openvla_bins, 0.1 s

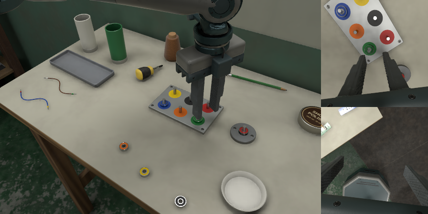R 303 262 106, 5 71 70, 23 67 -70, 128. L 104 4 615, 5 71 70, 88 -37 31, 36. Camera 1293, -5 -71 -70

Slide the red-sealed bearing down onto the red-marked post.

128 128 128 128 128 128 255 143 132 124 128 128 128 71
